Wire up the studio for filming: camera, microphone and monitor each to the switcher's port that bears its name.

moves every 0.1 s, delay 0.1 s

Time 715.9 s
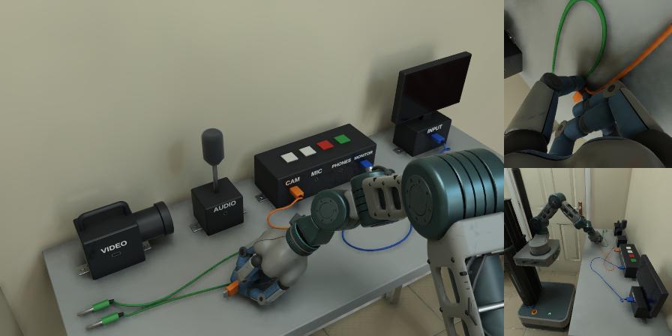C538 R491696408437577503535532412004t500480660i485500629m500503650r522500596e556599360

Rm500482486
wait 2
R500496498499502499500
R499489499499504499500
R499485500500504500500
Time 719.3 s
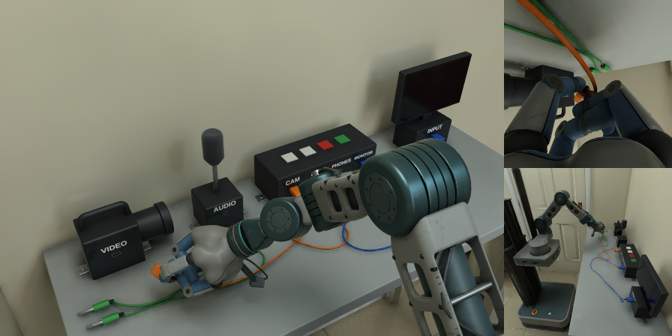C538 R456680401418557505453437439004t500482660i485500629m500504651r522500596e543597360

R484502500485510505500e493509504
R484502500485510505500
R484503499484509505500
R484503501484509505500
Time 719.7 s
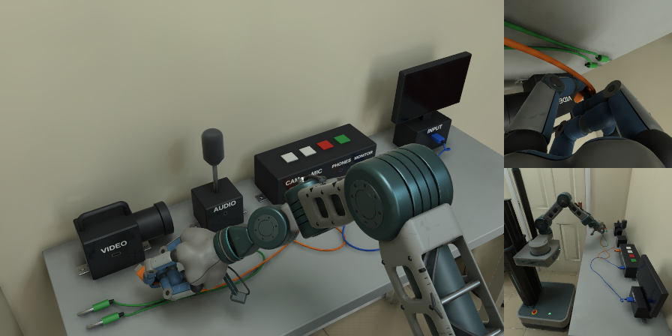C538 R449681400415552505450422462004t500482660i485500629m500504651r522500596e539600362

R484504502484509505500
R484505502484509505500
R485505503484508505500
R487506506484508505500
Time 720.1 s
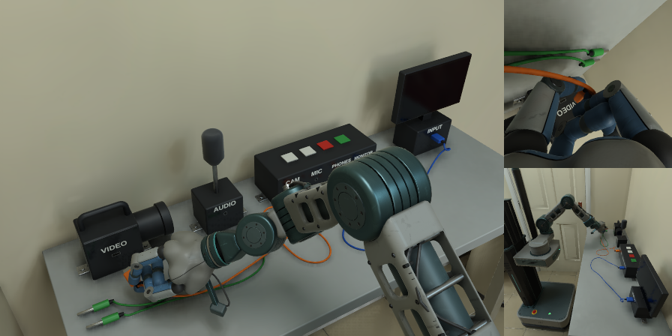C538 R442683401412547504453413488004t500482660i485500629m500504651r522500596e535604366

R488507507485508505500
R491506507488506504500
R495504504491504503500
R498502503
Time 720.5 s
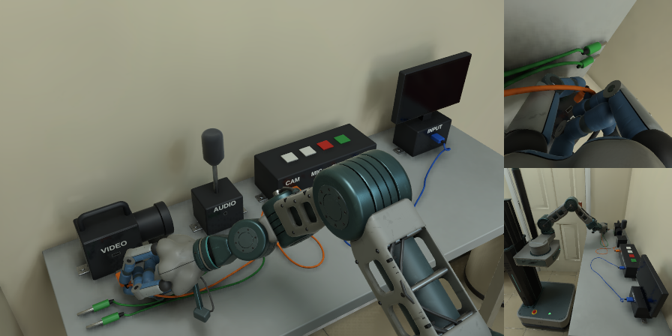C538 R437685404410543504458410510004t500482660i485500629m500504651r522500596e532608371

hold
hold
R501500500
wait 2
R497498511
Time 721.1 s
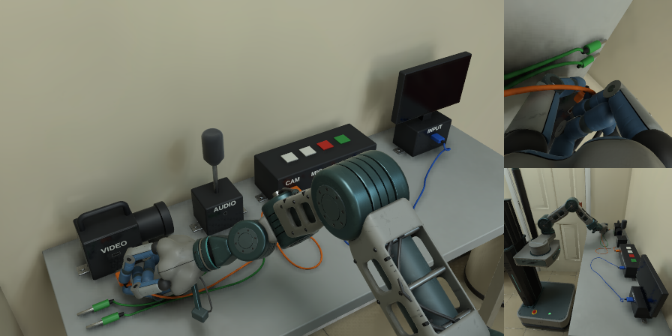C538 R437686404409542504459410513004t500482660i485500629m500504651r522500596e531609372

R494496521499501500500
R493497523
R494498516
R495499510
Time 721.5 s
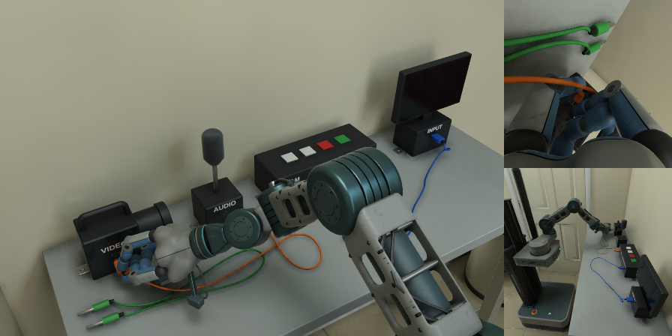C538 R435685411409542504459410514004t500482660i485500629m500504651r522500596e530611376

R497499508
R498499508
R498499509
R498500508
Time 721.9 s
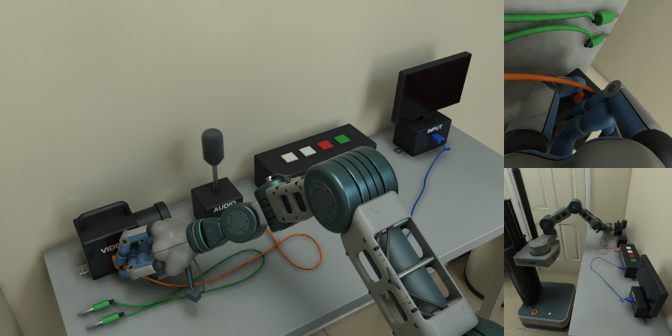C538 R433684414409542504459410514004t500482660i485500629m500504651r522500596e529612378

R499500506501501500500
hold
hold
R499500507
R500500509
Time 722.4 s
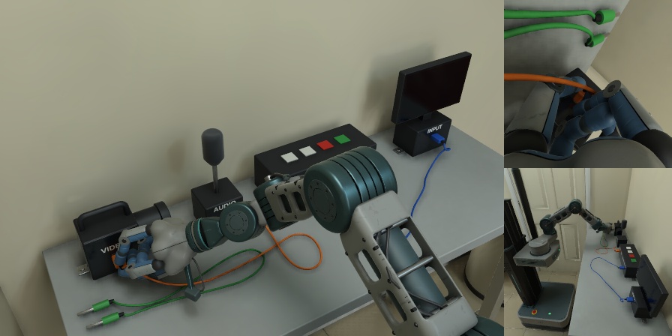C538 R433684414409542504459410514004t500482660i485500629m500504651r522500596e529612378

R499500510
R499500510
R499500509
R500500509
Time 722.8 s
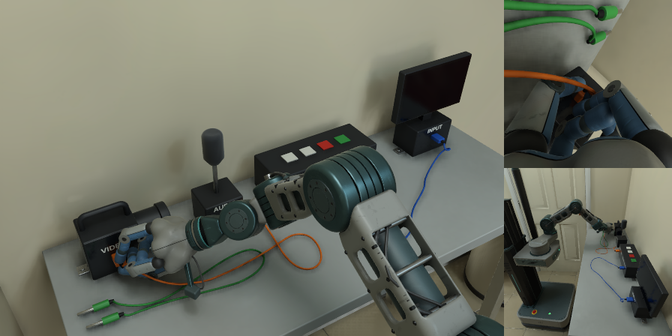C538 R433685415409542503459410514004t500482660i485500629m500504651r522500596e529612379

hold
hold
R500500506
R499500502
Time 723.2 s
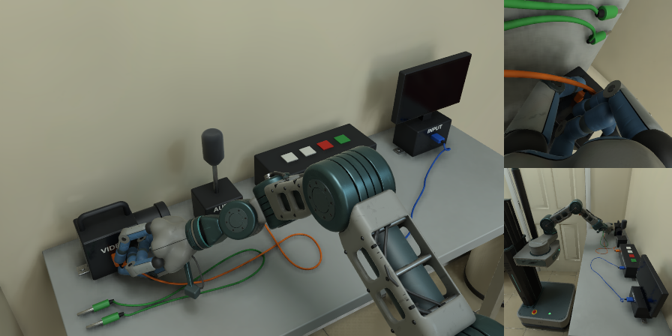C538 R433685415409542503459410514004t500482660i485500629m500504651r522500596e529613380

R499500501
R500500500
R501500499
R501500499
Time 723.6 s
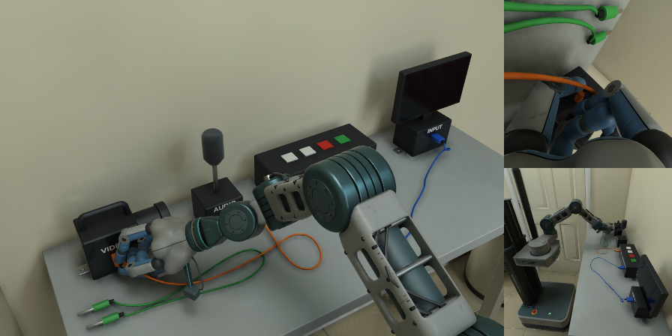C538 R433685415409542504459410514004t500482660i485500629m500505651r522500596e529612379

R501500499
R500500498
R499498499
R499497501
R499497501
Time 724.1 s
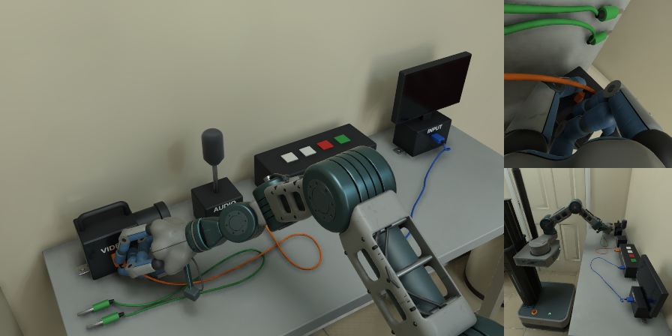C538 R433685415409542505459410514004t500482660i485500629m500505651r522500596e529612378

R499497501
hold
R500497501
hold
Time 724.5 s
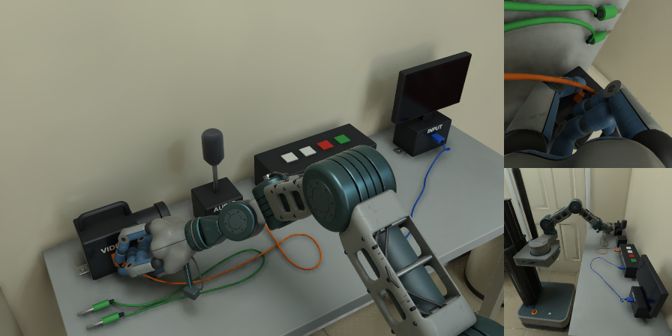C538 R433684415410543504458410514004t500482660i485500629m500504651r522500596e529612378

R499498501t500492498m500491499
Rt500487497
Rt500487496m500491499
R501501500t500488495m500491497
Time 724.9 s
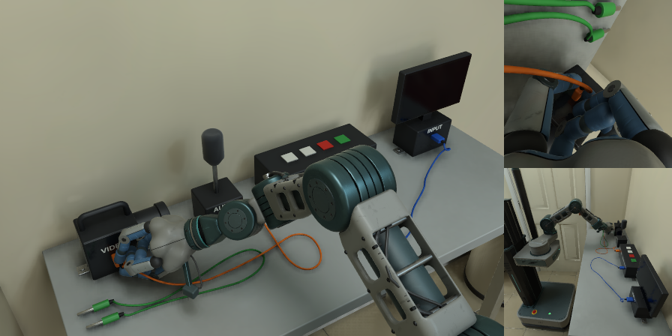C538 R432683415409542505459410513008t500472658i485500629m500499651r522500596e529612378

Rt500481498m500493496
Rt500485502m500495494
Rt500492504m500500497
Rt500499503m500505499
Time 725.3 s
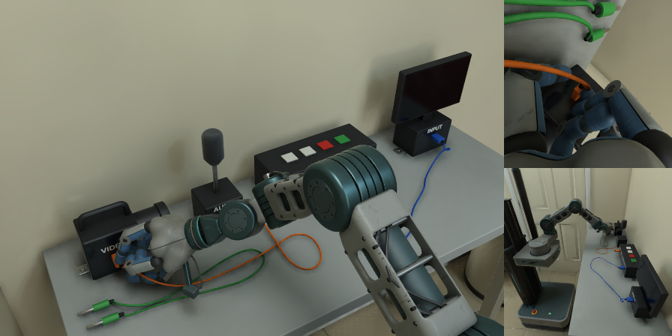C538 R433683415409542505459410513026t500453656i485500629m500498651r522500596e529611378

Rt500502501m500505499
Rm500504499
Rt500502500m500500499
Rt500503500m500498500
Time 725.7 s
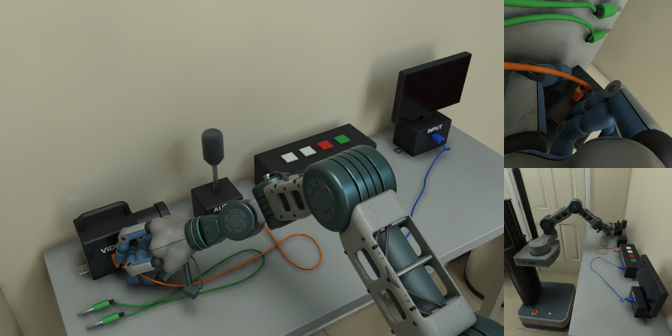C538 R433684415409542505459410513030t500455658i485500629m500503649r522500596e529612378

Rt500503500m500497501
R501499501t500503499
R510497504e507500499
R518493508m500499500
R519480507
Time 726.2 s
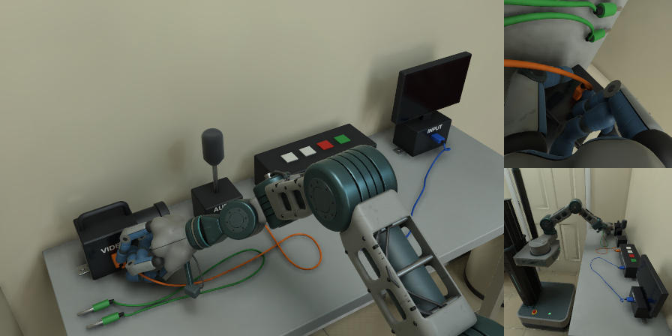C538 R434683416409542505459410514023t500458658i485500629m500500650r522500596e530612378

R515469504
R510465495503498499500
R506470489507497497500
R502481487512495496500
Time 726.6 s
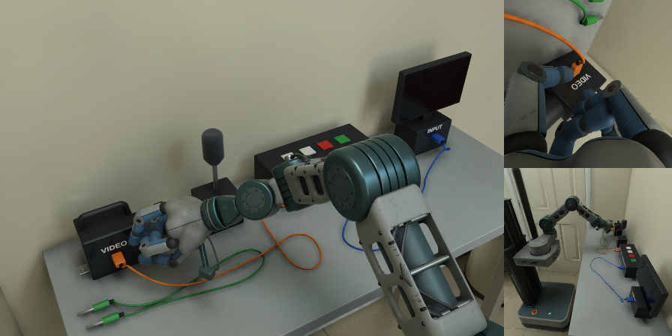C538 R441673417409542505459410512023t500459657i485500629m500500650r522500596e536604375

R500491488515494496500
R499497489517493495500
R497499488517493495500
R497500488517493494500
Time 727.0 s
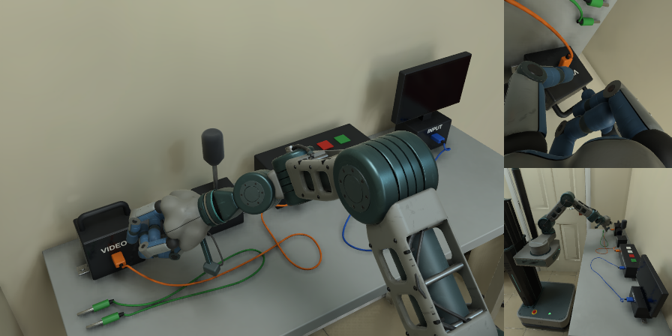C538 R441667412412547506453412490023t500459657i485500629m500500650r522500596e537599367

R498501490517492494500
R498502489517492494500
R498502489516492494500
R497502489516492494500
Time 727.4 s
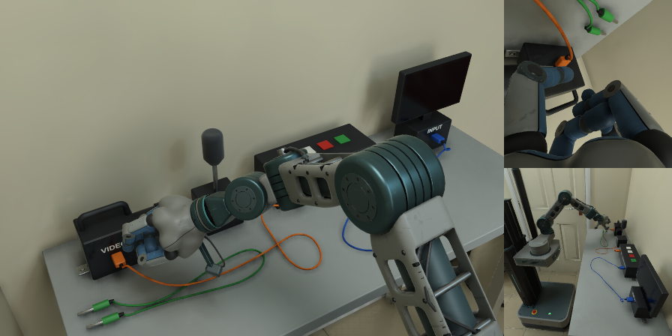C538 R440668408415552509449422464023t500459657i485500629m500500650r522500596e536597361

R497503490516491494500
R496504490516491494500
R496504489516491494500
R497504489515491494500
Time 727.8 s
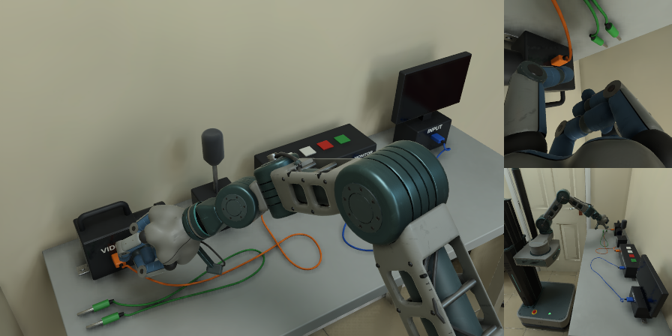C538 R439669403418557511449438440023t500459657i485500629m500500650r522500596e536595356

R497505490515491493500
R497505491515491493500e498501487
R496505491515490494500e498502489
R497506490515490494500e497502490
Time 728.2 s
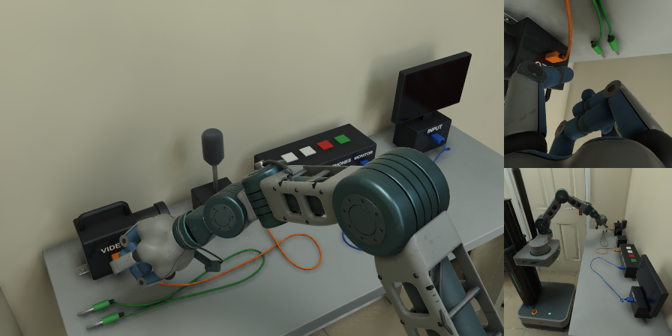C538 R438672399422561513454458422023t500459657i485500629m500500650r522500596e534595351

R497506491515490493500
R497506491515490493500
R497506491514490493500
R497507492514489493500
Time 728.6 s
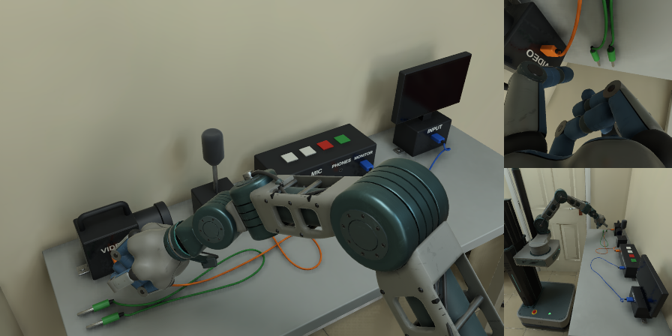C538 R437674395426565516464481409023t500459657i485500629m500500650r522500596e533596348

R497507492514489493500
R497508492514489492500
R497508492513489492500
R497508493513489492500
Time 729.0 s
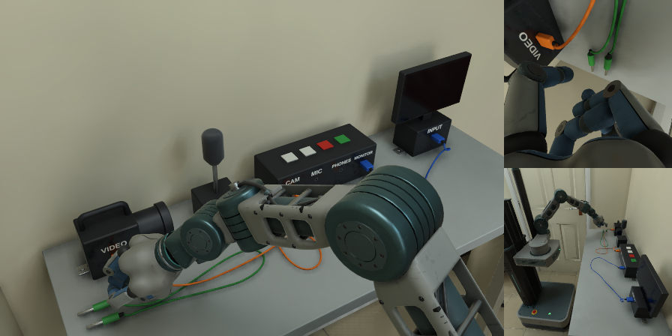C538 R435677392430569518478503402023t500459657i485500629m500500650r522500596e531596345

R498509494513489493500
R498510494513488493500
R498510495513488492500
R498509497512488492500
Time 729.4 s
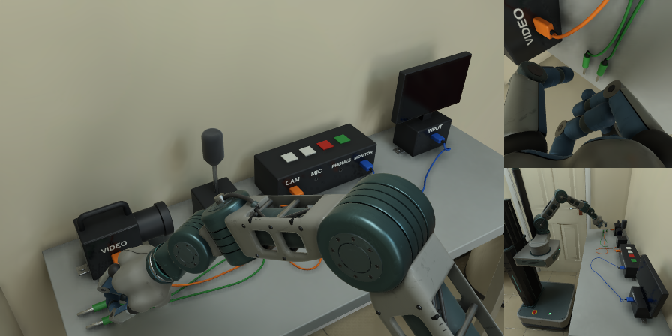C538 R434681389435573520496523403023t500459657i485500629m500500650r522500596e529597342

R498509497511488493500
R499508499509491494500
R500506499506494496500
R500502499503497498500
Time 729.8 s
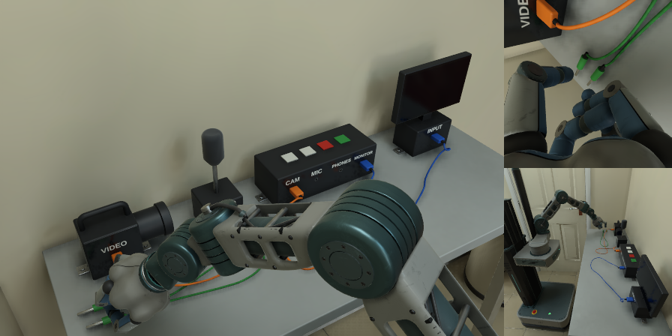C538 R434685388439576522515538409023t500459657i485500629m500500650r522500596e526599342

hold
hold
hold
R500511500500501500500
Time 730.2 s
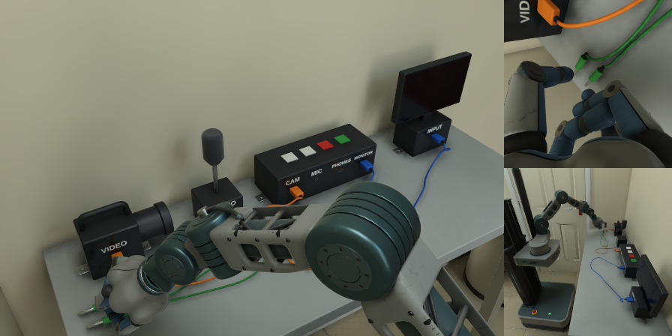C538 R434686388440577522518540410023t500459657i485500629m500500650r522500596e526599341

R500521500
R500524500
R500520500
R500515499
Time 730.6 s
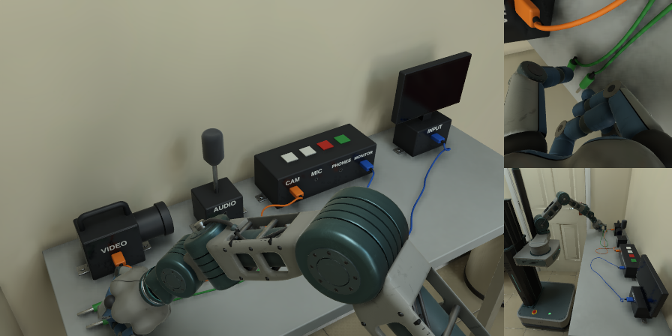C538 R434694388440577522518540410023t500459657i485500629m500500650r522500596e523601343

R500511499
hold
hold
R501502501m500502501
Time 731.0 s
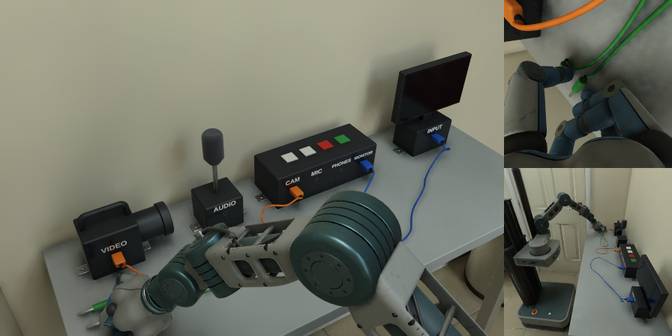C538 R433697387440577523518540410021t500459657i485500629m500498649r522500596e522603343

Rm500503502
Rm500504503
Rt500506503m500502502
Rm500501501
Rt500508502m500495496
Rt500512499m500495495
Rt500513498m500494495
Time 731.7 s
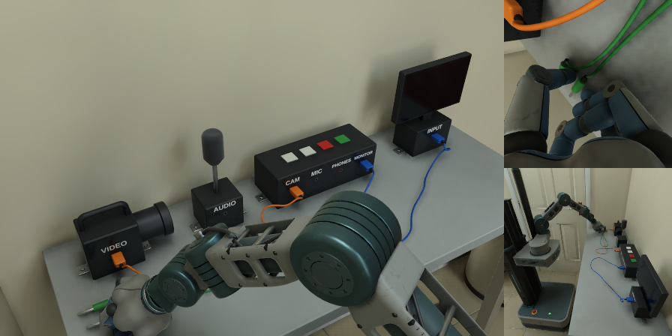C538 R434697387440577522518540410015t500465660i485500629m500498649r522500596e522603343

Rt500513498
Rt500513497m500496496
Rt500514496m500494495
Rm500492493
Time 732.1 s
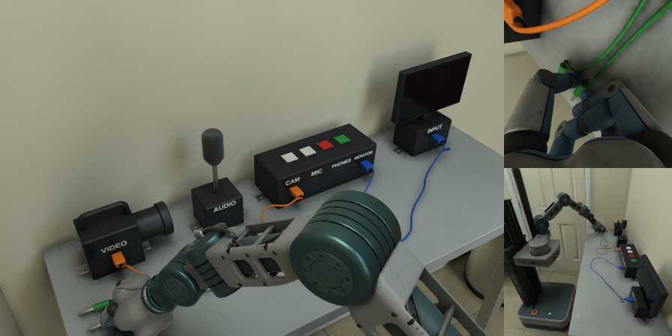C538 R434697388440577523517540410006t500474660i484500628m500498648r522500596e522604344

Rm500490493
hold
hold
R503489500499504499500
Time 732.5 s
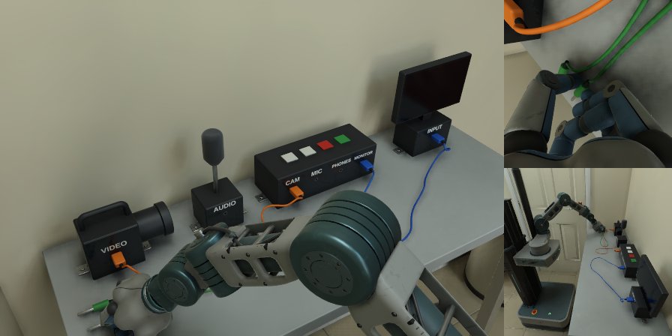C538 R434697388440577523517540410005t500475660i485500629m500499648r522500596e522603344

R506477502497508498500
R511470505497513497500
R517473509496516496500
R521476511496518496500
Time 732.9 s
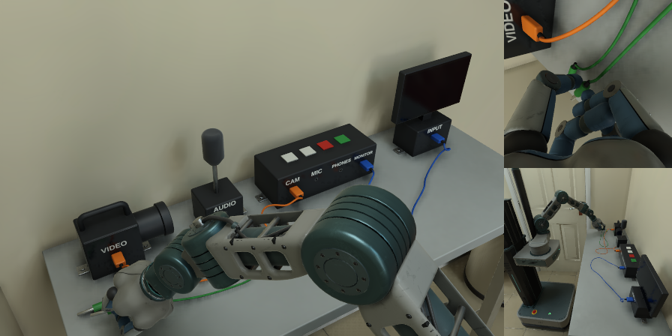C538 R437688390446579528506537407005t500476660i485500629m500499649r522500596e524599341

R524480513496519496500e507486494
R526484515497520496500e506487495
R528487516498520496500
R529490516498519496500
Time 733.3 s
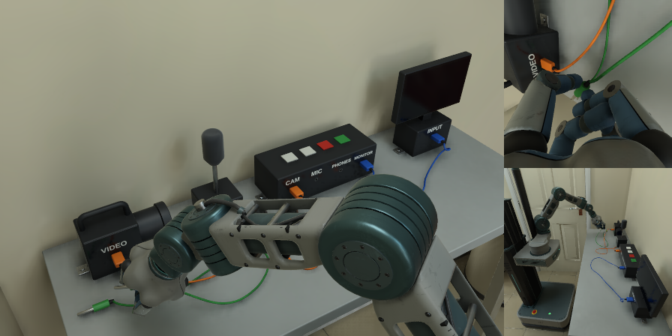C538 R448681395459584537482532407005t500476660i485500629m500499649r522500596e528593337

R529492517499519497500
R529494518499520498500
R529495518500520498500
R529497518501520498500
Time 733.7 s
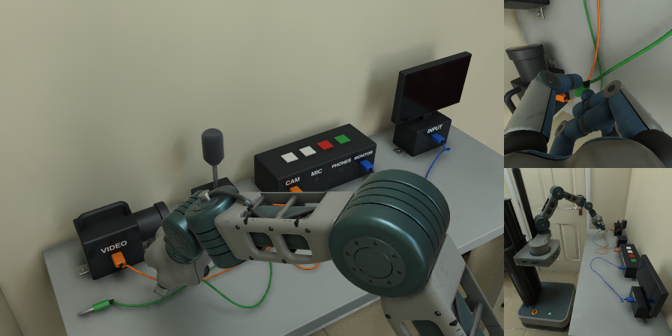C538 R460677403473585544458531415005t500476660i485500629m500499649r522500596e530591336

R528500518501520498500
R528501519502520498500
R528502520502519499500
R527504520503519499500e495508504
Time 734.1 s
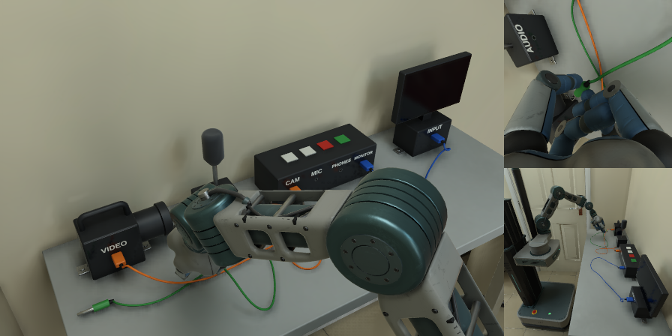C538 R473677411489585551436534431005t500476660i485500629m500499649r522500596e530591337

R527505521504520499500
R525508521505519499500
R523511523505519500500
R520514523505519500500
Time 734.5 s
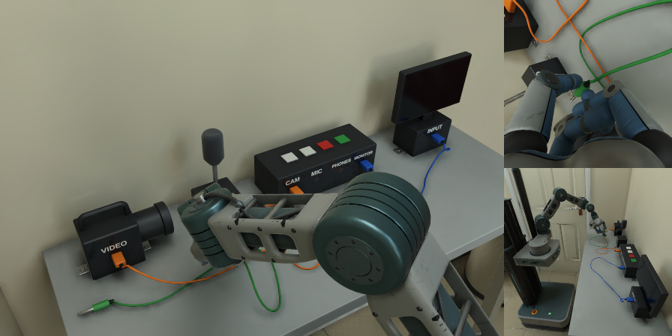C538 R484680420505582557420537453005t500476660i485500629m500499649r522500596e527594340

R515517522506518500500
R508517518505514500500
R502514513504510500500
R500507506503506500500
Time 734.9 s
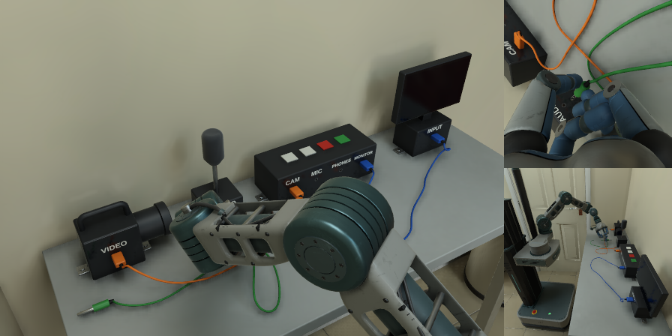C538 R490686428518578560411539475005t500476660i485500629m500499649r522500596e520601346

hold
R500500500
hold
hold
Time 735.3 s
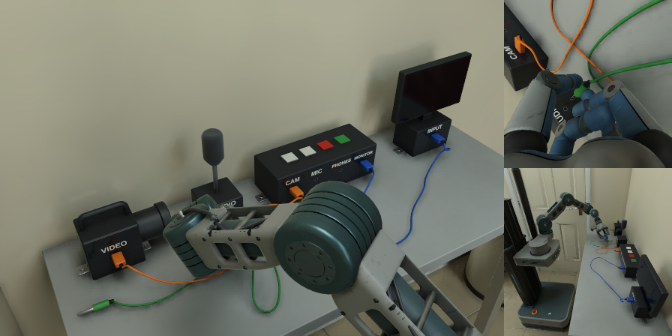C538 R490688429520577561411540479005t500476660i485500629m500499649r522500596e518604348

R494498510500498500500
R488496519500496500500
R488497521
R491498515
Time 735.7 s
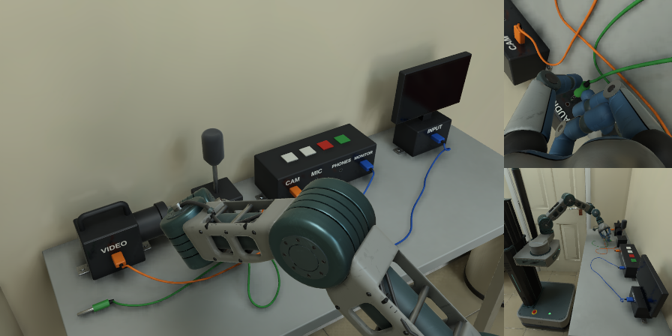C538 R487687433519577561411540477005t500476660i485500629m500499649r522500596e517604350

R493499511500499501500
R495500508
R498500505
hold
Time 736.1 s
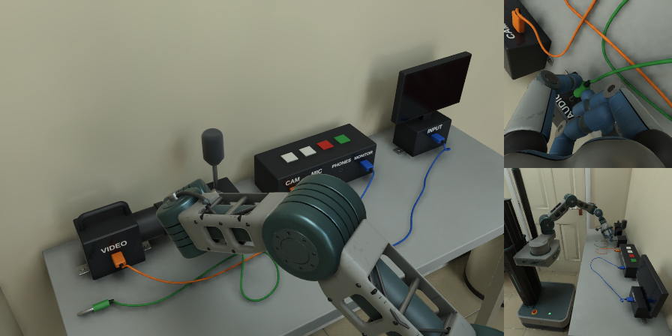C538 R484687438518577561411539476005t500476660i485500629m500499649r522500596e515606354

hold
hold
R498500504
R495500509e496507506
R495500511e495510507
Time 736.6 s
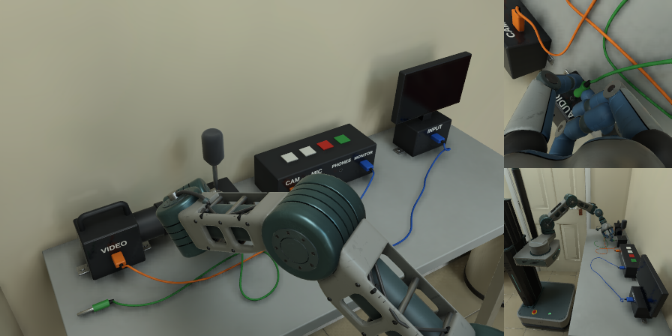C538 R484687439517577561411539476005t500476660i485500629m500499649r522500596e514607355

R496500511e497506507
hold
R499501506
hold
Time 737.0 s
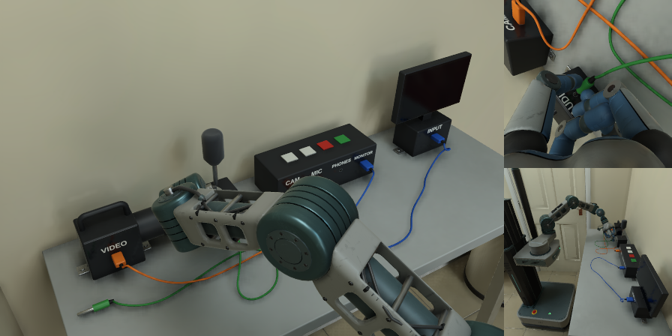C538 R482686442518577561411539476004t500476660i485500629m500498648r522500596e513609357

hold
hold
hold
hold
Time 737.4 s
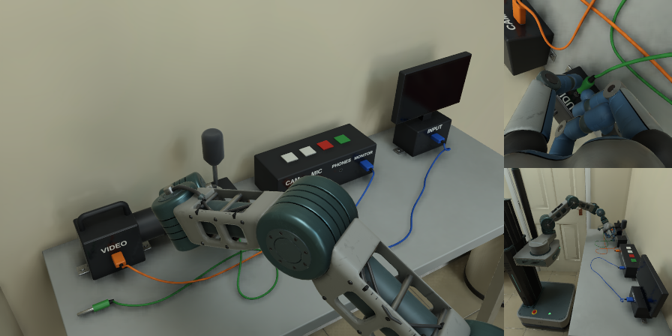C538 R482686442518577561411539476004t500476660i485500629m500498648r522500596e513609357

hold
Rt500500499m500505504
Rt500493498m500511506
Rm500511506
Rt500493498m500511506
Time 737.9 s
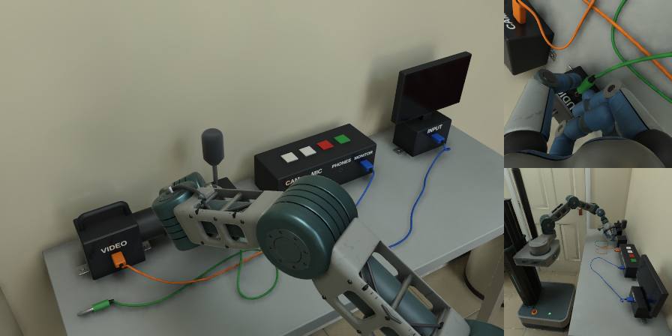C538 R482686443517577561411539476013t500472659i485500629m500504651r522500596e513609358

Rt500493500m500507504
Rt500498500m500502502
Rt500501500m500500502
Rt500503500
Rm500500501
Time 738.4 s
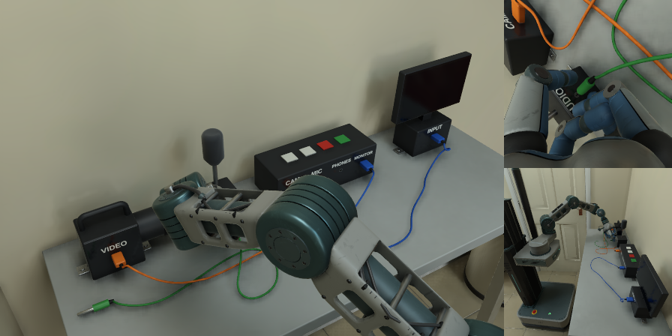C538 R482687443517577561411539476026t500467658i485500629m500511656r522500596e513609358

Rt500502500
hold
hold
R504500492
R508500485
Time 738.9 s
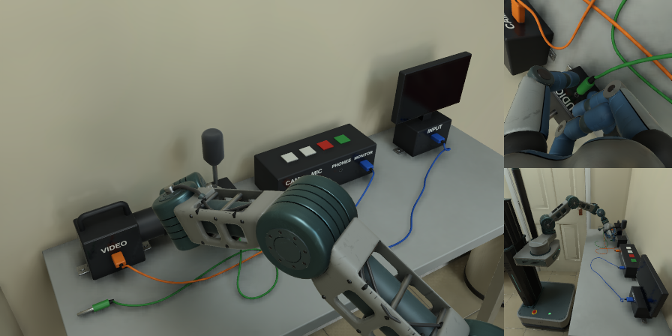C538 R482687443517577561411539476023t500470658i485500629m500511657r522500596e513609358

R511499483500501500500
R511500488
R507500494
hold
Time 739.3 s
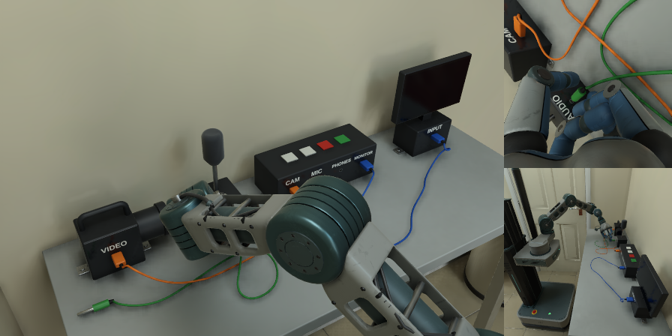C538 R486687437518577561411539476023t500470658i485500629m500511657r522500596e516606353

hold
R500500500
hold
Rt500507502m500488493
Rt500510500
Rt500512499m500488493
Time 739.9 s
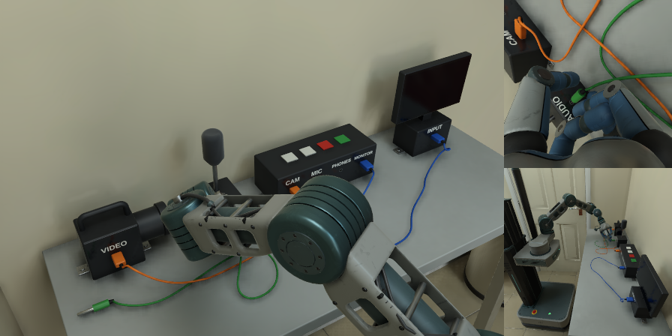C538 R486686436518577561411539476020t500471658i485500629m500509656r522500596e516605353

Rt500515496m500492495
Rt500515495m500494495
Rt500516494m500492494
Rm500490493
